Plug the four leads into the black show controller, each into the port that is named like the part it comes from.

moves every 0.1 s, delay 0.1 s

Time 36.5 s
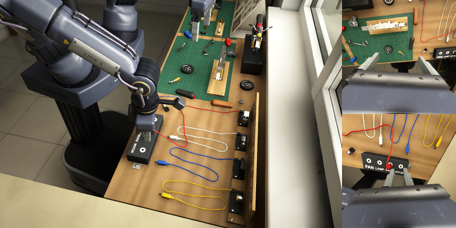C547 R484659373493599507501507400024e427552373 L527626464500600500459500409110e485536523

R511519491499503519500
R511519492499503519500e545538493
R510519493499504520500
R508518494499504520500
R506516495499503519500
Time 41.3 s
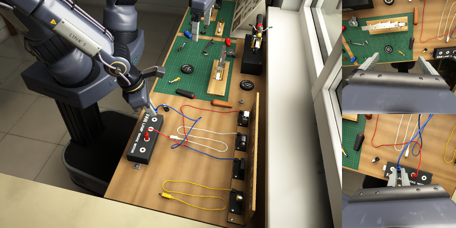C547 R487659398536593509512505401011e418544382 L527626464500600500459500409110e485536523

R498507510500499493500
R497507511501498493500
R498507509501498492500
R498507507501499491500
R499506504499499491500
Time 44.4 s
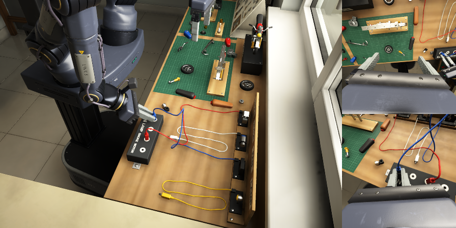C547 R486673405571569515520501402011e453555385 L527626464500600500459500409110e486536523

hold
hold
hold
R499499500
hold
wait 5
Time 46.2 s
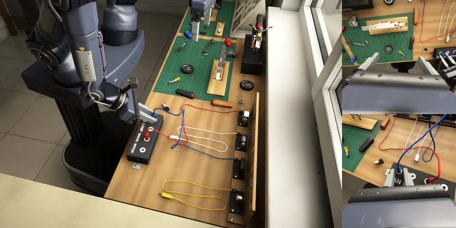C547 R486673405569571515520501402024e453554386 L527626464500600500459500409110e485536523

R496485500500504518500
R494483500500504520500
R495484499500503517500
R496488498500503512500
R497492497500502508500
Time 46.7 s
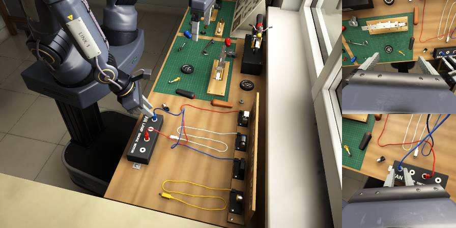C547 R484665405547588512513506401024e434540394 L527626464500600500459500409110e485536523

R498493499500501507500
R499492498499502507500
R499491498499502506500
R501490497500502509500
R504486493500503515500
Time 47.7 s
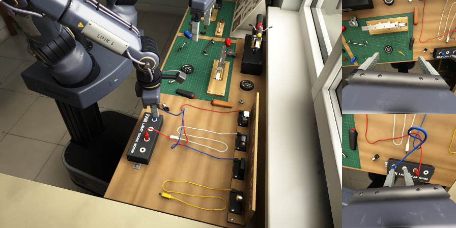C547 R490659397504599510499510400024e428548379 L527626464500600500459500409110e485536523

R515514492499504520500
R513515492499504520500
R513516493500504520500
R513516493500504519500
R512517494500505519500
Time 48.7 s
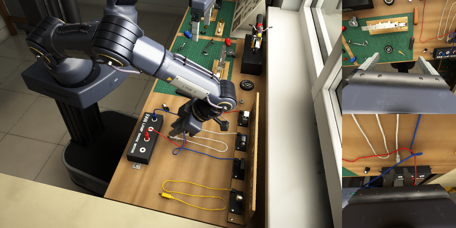C547 R502674391439578514479502402024e471583379 L527626464500600500459500409110e485536523

R500502500500502508500
R499500500
hold
hold
hold
R500508501500499500500
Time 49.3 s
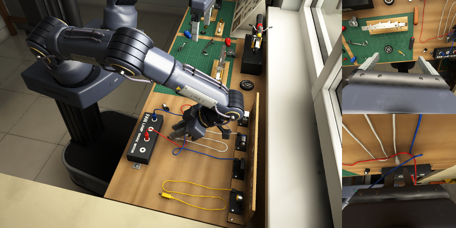C547 R503675391431571516477500403024e477591382 L527626464500600500459500409110e485536523

R501517502
R501517502500499500500
R500511500
R499506500
hold
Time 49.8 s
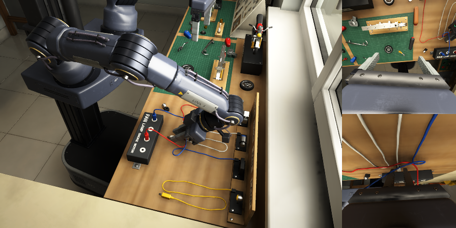C547 R503681391431571515478500402024e479596383 L527626464500600500459500409110e485536523

hold
hold
R499499500500500499476
hold
R499500500500500500500
hold
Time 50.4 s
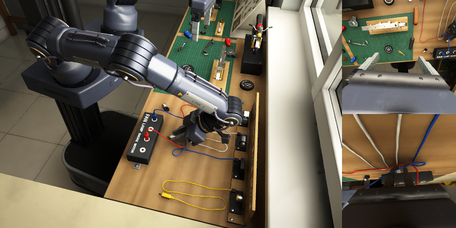C547 R503682391432571515478500402024e479596383 L527626464500600500459500409110e485536523

hold
R500499501
R499495501500499495500
R499489501500497488500
R498482500500496482500
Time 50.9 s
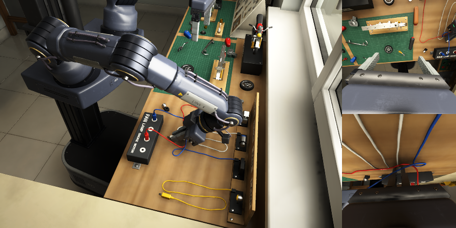C547 R503682391433572515479500402011e478595383 L527626464500600500459500409110e485536523

R498477500500496480500
R497473498500496480500
R496471497500496481500
R493470496500496480500e457460490
R491470495500496481500
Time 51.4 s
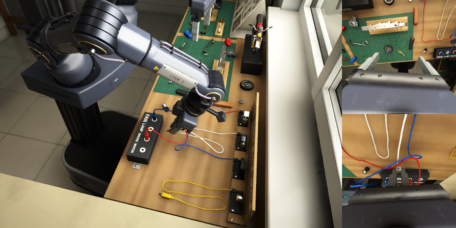C547 R502670390460591511487506401011e462571377 L527626464500600500459500409110e485536523

R489471492500496481500
R486474491500496480500
R482478489500496480500
R479482486500496480500
R477488484500496480500
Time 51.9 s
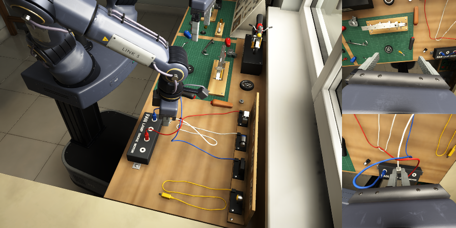C547 R497658387490599509496508400011e436553376 L527626464500600500459500409110e485536523

R476496483500496481500
R476503483500496480500
R477509484500496480500
R479514486500496480500
R483519488500496481500
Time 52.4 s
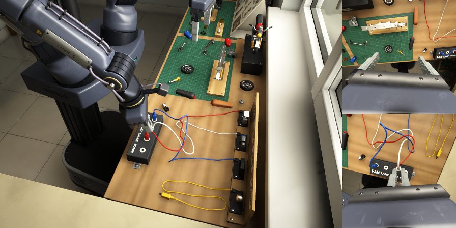C547 R484656377528596509507508401011e412545378 L527626464500600500459500409110e485536523

R487521491500496480500
R491520494500496480500
R494517496499496480500
R496513498499496480500
R498508499499497484500
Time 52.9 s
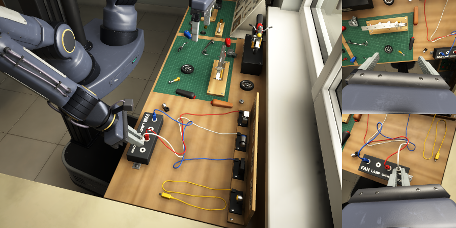C547 R478666373558580513517503401011e392560365 L527626464500600500459500409110e486536523

R499503500500499491500
R500500501
hold
hold
hold
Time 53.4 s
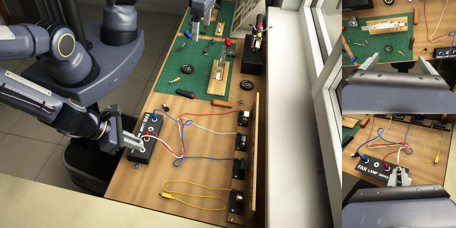C547 R478668372570571514519500402011e379574360 L527626464500600500459500409110e486536523

hold
hold
R499502501
R499506502499499500500
R500507502
R500507501500500500500
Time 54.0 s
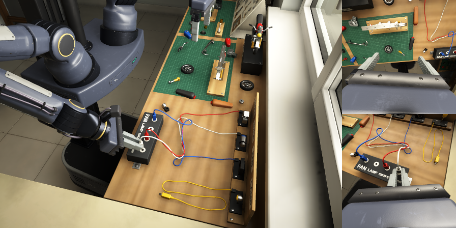C547 R478670373569571514520500402011e380575360 L527626464500600500459500409110e486536523

R499506501
R498506500
R498507500
R498509500
R498510500
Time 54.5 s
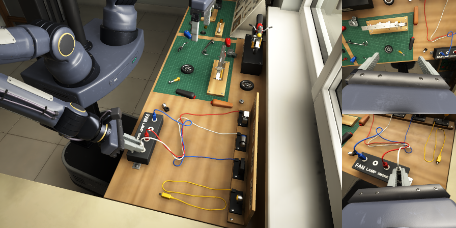C547 R478672373570570514520499402011e379578358 L527626464500600500459500409110e486536523

R498510500
R498509500
R498508500
R498503500
R498499501
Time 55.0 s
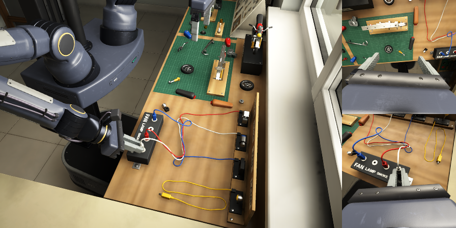C547 R478673373571569514520499402011e379580358 L527626464500600500459500409110e486536523

R498498501
hold
L499499501
hold
R499499501
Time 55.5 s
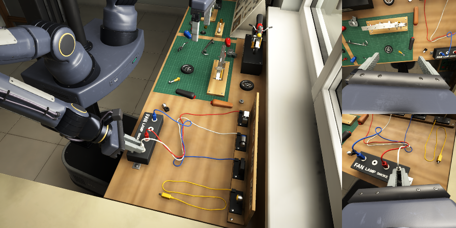C547 R478673373570570514520500402011e381578358 L527626464500600500459500409110e485536523

hold
hold
hold
R500499501
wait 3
R499499501500500500513
hold
hold
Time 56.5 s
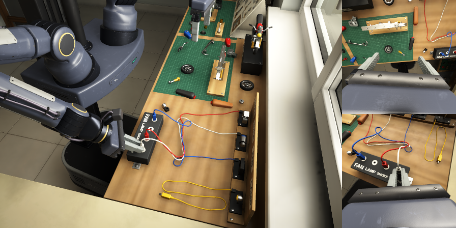C547 R478673373569571514520500402011e381577358 L527626464500600500459500409110e486536523

hold
hold
hold
hold
R499495501500501504500
R496488500501503512500
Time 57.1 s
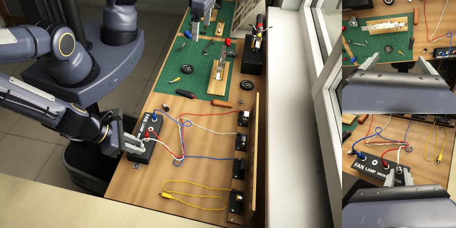C547 R478673373569571514520500402024e381577358 L527626464500600500459500409110e486536523

R495480499501505517500
R495474497500505518500
R496472494501505518500
R498471490501505518500
R502473484501505519500
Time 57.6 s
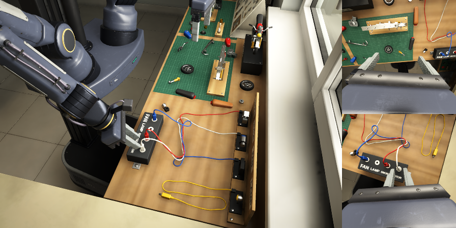C547 R476663371549587511512506401024e397552372 L527626464500600500459500409110e486536523

R506477479501506519500
R511486475501506519500
R514496474501505518500
R516504474501505518500
R516509475500505518500
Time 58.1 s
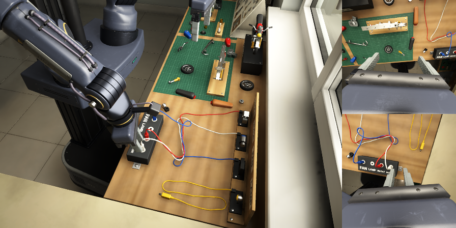C547 R480654360519598509499510400024e411548375 L527626464500600500459500409110e486536523

R517513477500505519500
R517515479501505518500
R516517480501505518500
R515519480500505518500
R514521482500505518500
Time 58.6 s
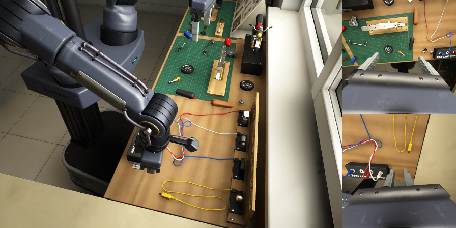C547 R489661347487598511487510401024e434563365 L527626464500600500459500409110e485536523

R514522483501505518500
R512521486501506518500
R508519489500505518500
R505516493500505518500
R503513497500505518500
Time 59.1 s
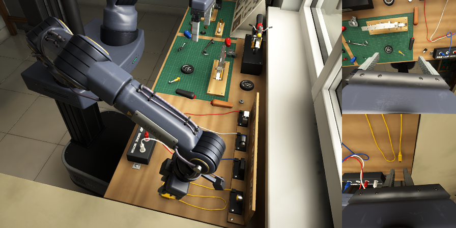C547 R496672339457589516475505403024e458588364 L527626464500600500459500409110e485536523

R501507500500504513500
R500503501500502507500
hold
hold
hold
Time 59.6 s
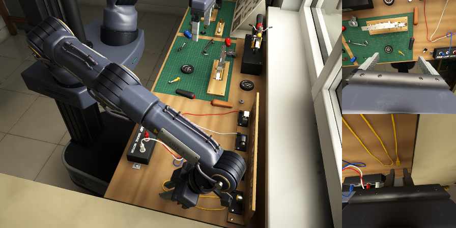C547 R497676338441579519469500405024e469607369 L527626464500600500459500409110e485536523

R499500501
R500507500500499500500
R501515500499498500500
R501516501
R500511501500499499500
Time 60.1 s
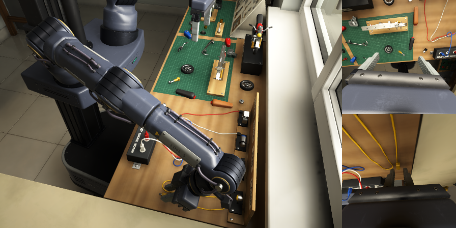C547 R498680338441579518471499404024e470610370 L527626464500600500459500409110e485536523

R499506501
hold
hold
R499499501500500500476
hold
hold
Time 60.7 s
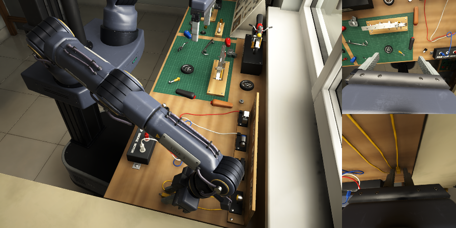C547 R498682338441579518471500404024e470612370 L527626464500600500459500409110e485536523

hold
hold
hold
R499498501499500499500
R499493501499498494500
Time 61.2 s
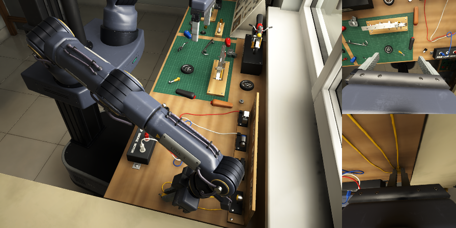C547 R498682338441579518471500404011e471612370 L527626464500600500459500409110e485536523

R498486503500497488500
R497478506500496483500e466442482
R497472511499496481500
R496468518499496481500
R494467525500495481500
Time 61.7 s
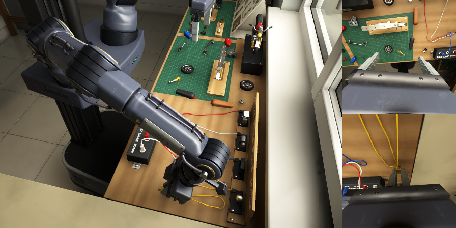C547 R497675340459590514477504403011e457588364 L527626464500600500459500409110e485536523

R492469530500495480500
R491472533500495480500
R490476535500495481500
R490479536500495481500
R490481538499496481500
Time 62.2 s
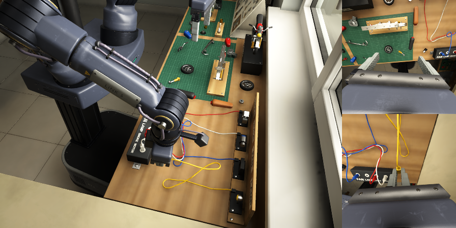C547 R493660355492599510488509401011e433561367 L527626464500600500459500409110e485536523

R489483540499495480500
R489487541500495480500
R489492541500495480500
R489497542500495480500
R489503541500495480500
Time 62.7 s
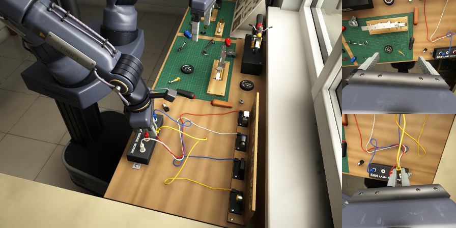C547 R488653374526596509500509400011e413546378 L527626464500600500459500409110e486536523

R491512537500495480500
R492520532499495480500
R494524524499495480500
R496525515499495480500e501534460
R498522508499495480500
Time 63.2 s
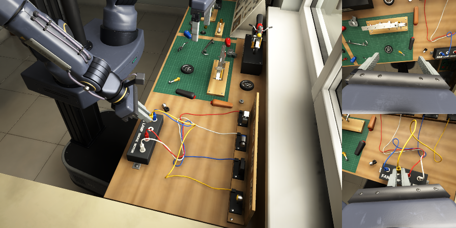C547 R484660392557581512512506401011e407548375 L527626464500600500459500409110e486536523

R499518505499495480500
R499511502499497484500
R499505501500499491500
hold
hold
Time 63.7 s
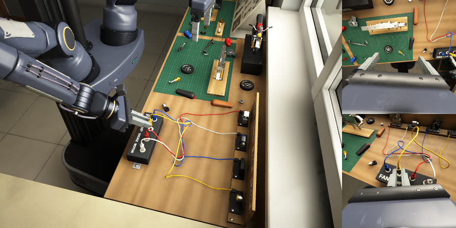C547 R483668394577562515519500402011e402568358 L527626464500600500459500409110e486536523

hold
hold
hold
hold
hold
R500503501500499499500
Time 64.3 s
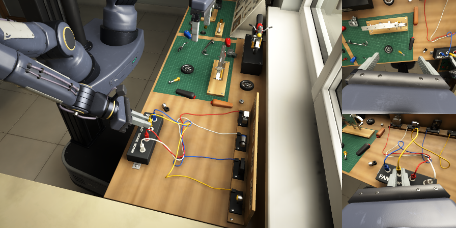C547 R483668394577562515519500402011e402568358 L527626464500600500459500409110e486536523

R500507501
R499508500
R499507500
R499506500
R499506500
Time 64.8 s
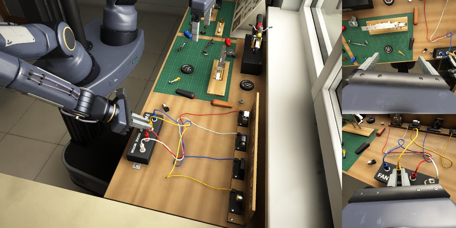C547 R483671394578561516520500402011e402572355 L527626464500600500459500409110e486536523

R499507500
R499508500
R499509500
R499509500
R499510500
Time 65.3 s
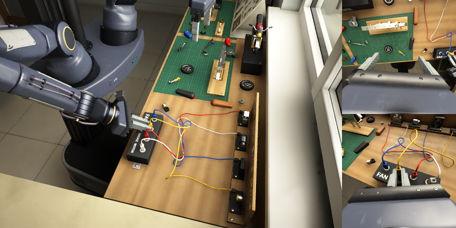C547 R483673394579560516520500402011e403575354 L527626464500600500459500409110e486536522

R499509500
R499505500
R499500500
R499499500
hold
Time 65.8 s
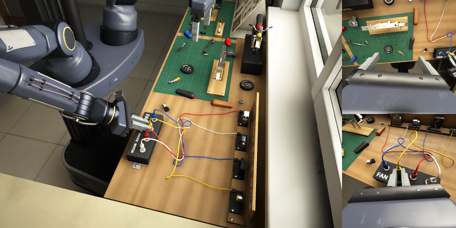C547 R483673394578560516520500402011e402575354 L527626464500600500459500409110e486536523

hold
hold
hold
hold
R499499500499500500513
hold
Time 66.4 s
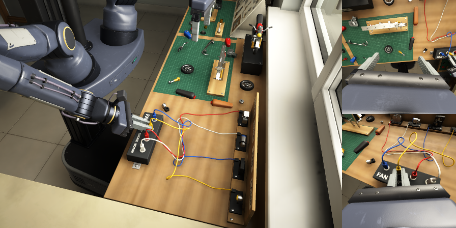C547 R484673394578561516520500402011e403574354 L527626464500600500459500409110e486536523

hold
hold
hold
hold
R498496501
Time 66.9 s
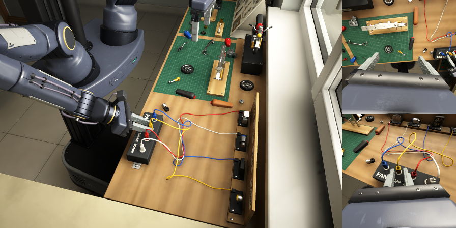C547 R483673394578561516520500402024e403573355 L527626464500600500459500409110e486536523

R488480499
R478464497
R474460496e450462540
R477465496e460465543
R479469496e479461546
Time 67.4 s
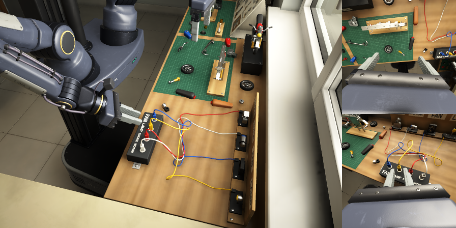C547 R476661393578561516520500402024e389562365 L527626464500600500459500409110e486536523

R487482499e495473531
R495493501
hold
hold
hold
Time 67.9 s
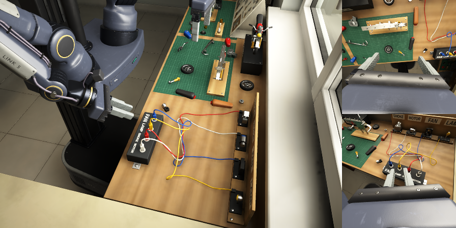C547 R471653392577561516520500402024e384551378 L527626464500600500459500409110e486536523

hold
hold
hold
hold
hold
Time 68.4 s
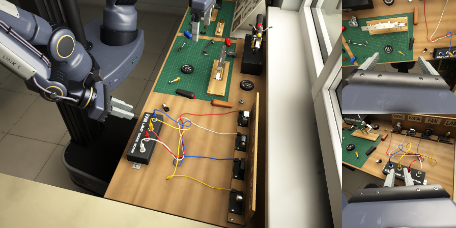C547 R471653392577561516520500402024e384551378 L527626464500600500459500409110e486536523

R499499501
hold
hold
hold
hold
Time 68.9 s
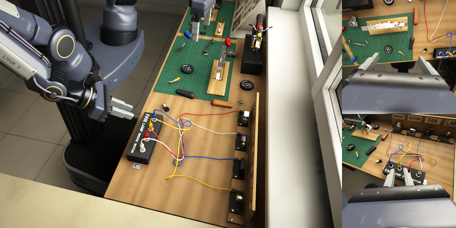C547 R471653392577561516520500402024e384551378 L527626464500600500459500409110e486536523

done
